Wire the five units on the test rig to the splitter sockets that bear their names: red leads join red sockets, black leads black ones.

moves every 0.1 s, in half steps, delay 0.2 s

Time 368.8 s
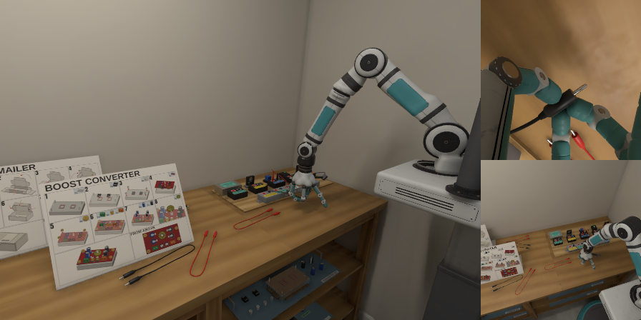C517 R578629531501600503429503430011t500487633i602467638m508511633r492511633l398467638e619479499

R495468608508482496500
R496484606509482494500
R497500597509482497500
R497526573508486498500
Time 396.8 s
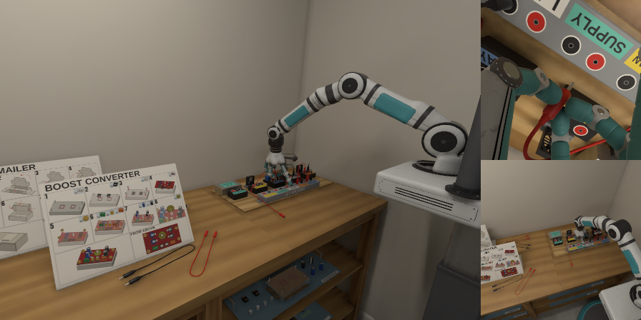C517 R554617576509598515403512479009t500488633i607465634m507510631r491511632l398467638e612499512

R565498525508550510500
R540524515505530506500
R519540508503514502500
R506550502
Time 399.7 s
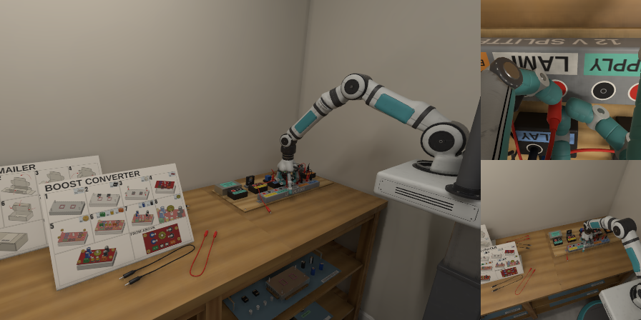C517 R568630579506600506405503530009t500488632i607465634m507510631r492511632l399467638e618500519

R506500499
R507500500
R509500501
hold
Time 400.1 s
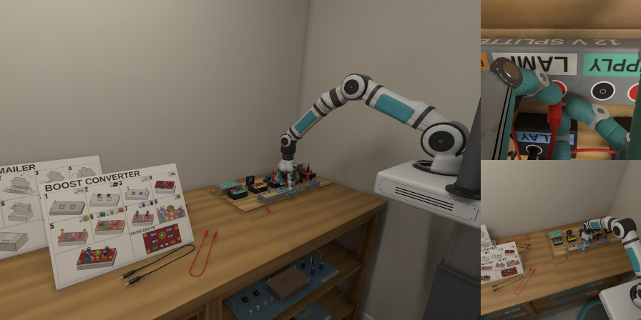C517 R568630579506600506405504530009t500488632i607465634m507510631r492511632l399467638e618500519

hold
R506500499
hold
hold
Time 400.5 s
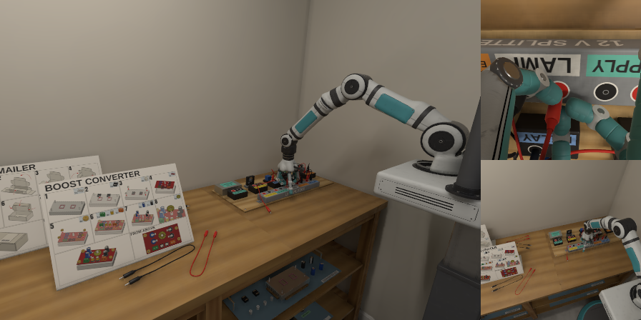C517 R569630579505600506405503531009t500488632i607465634m507510631r492511632l399467638e618500520

Rt500503498m499499499r502497498l499500500
R504500498t500507495m497496497r504494495l500500501
R504502498t500511491i498501502m494492494r507490492l503501503
R504504498t500512490i496502503m494492493r507489490l506502504
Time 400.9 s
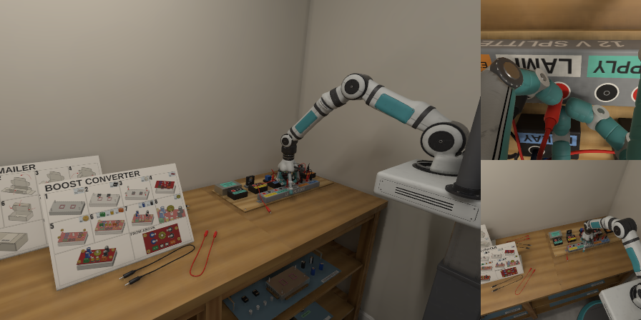C517 R569631579506600506405503531009t500488632i607465634m507510631r492511633l398467638e618500520

R504506498i495502504l504501503
R504508498i495502503r507488490l503501502
R503510499i495502504l503501502
R503510499i495501503l501501501
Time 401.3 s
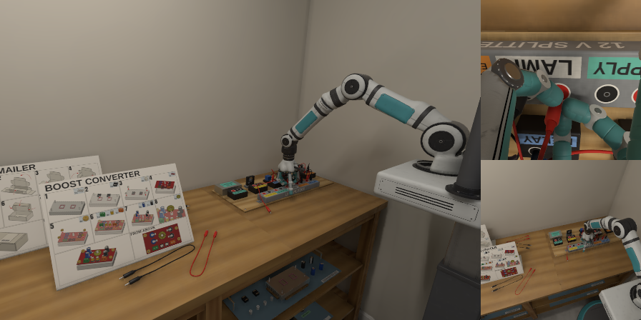C517 R569631579505600506405503531007t500489631i603466637m505507629r493513633l402468641e618500520

R503508499i495502503l501501501
R504506501i498500501m496496496r507487490
Ri497501501l499499499
Ri497501502l498499498
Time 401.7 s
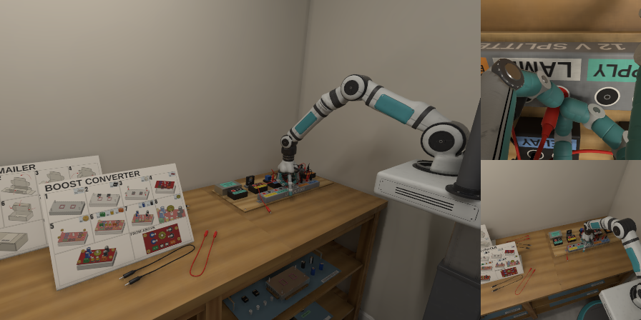C517 R569632579506600506405503531005t500490631i597468641m505505628r493513633l403469642e618501520

hold
Ri496501502l501500500
Ri499501501l504501502
R503504499l505502503
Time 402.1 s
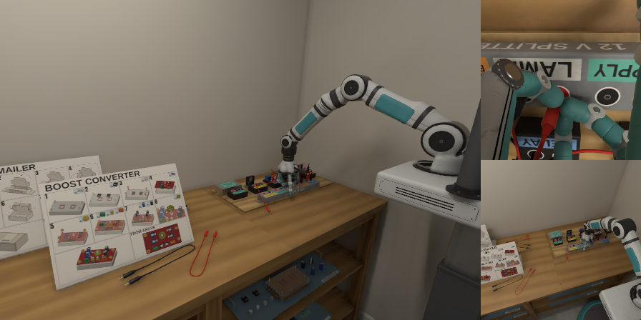C517 R569632579506600506405503531005t500490631i594469643m505505628r493513633l402468641e618501520

R503500499i500500499m496497497
Rt500506494i504498497m498500499r504490493l497499498
Rt500498499i510496494m502506502r499497497l488496492
Rt500492501i515495490m505510504r496501499l486495490
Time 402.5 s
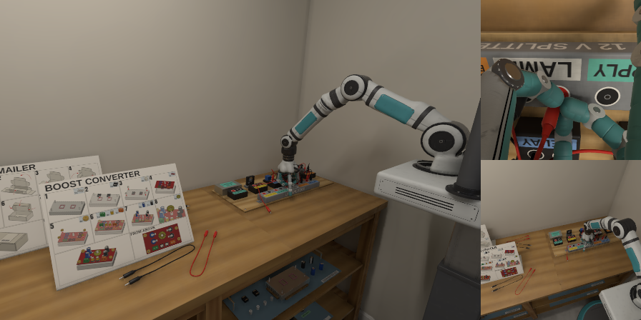C517 R569632579506600506405504531005t500490631i592470644m505505628r493513633l407470643e618501520

Rt500491502i513496491m506511505r495502500l488496491
Ri509497493m504507504l490497492
R504494501t500497501i507498493m502503502r497502501l493498494
R504482505
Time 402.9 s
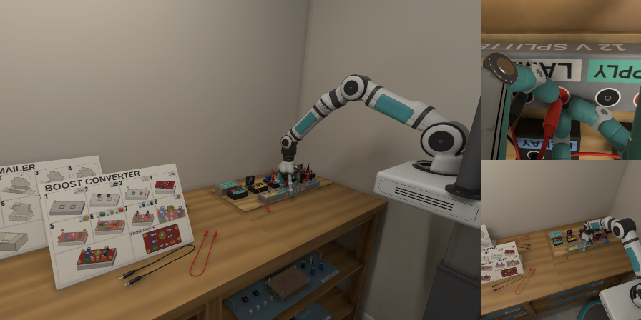C517 R569632579506600506405504531019t500482632i607465634m510514632r490514632l393465634e618501520

R504468508i503499497r500501500
R503464507t500501500r501500500
R503468502
R503482499i504499496
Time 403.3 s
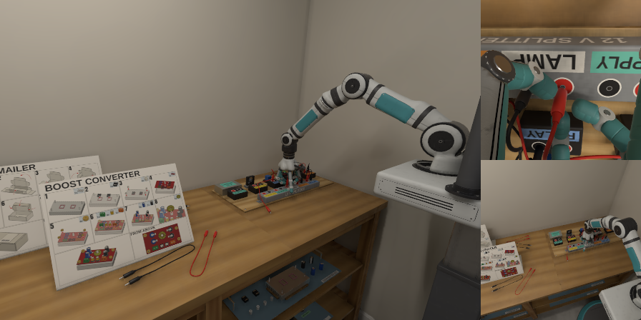C517 R569628580505600506405503531022t500481632i609464632m511515633r489516633l388464629e619499520

hold
hold
R501498506
R502496508t500501500i502499498m499498500r501498500
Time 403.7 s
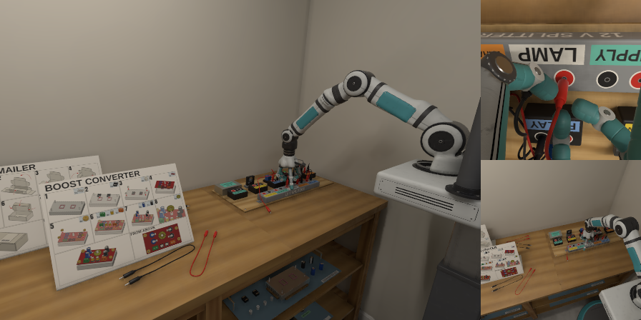C517 R569625580506600506405504531021t500482632i611464631m511515633r489515633l387464629e619497519

R503498507t500505500m497496500r502496500
Rr502496500
Rt500505500m497496500r503496500
Rt500505500m497495500r503496500
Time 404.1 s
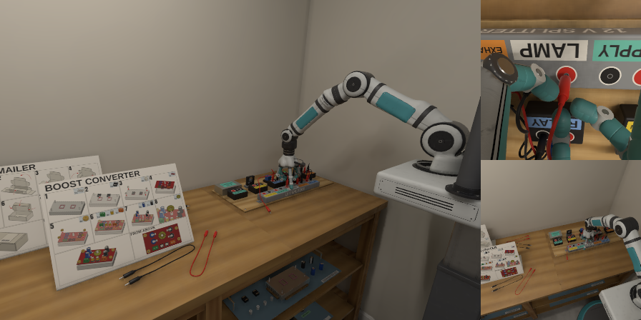C517 R569625581506600506405504531016t500484632i611464631m509513633r491513633l387464629e619498519

Rt500505500m497495500r503496500
Rt500505500m497495499r503496500
R503498499t500500499m499499498r503495499
Rt500499499r504495501
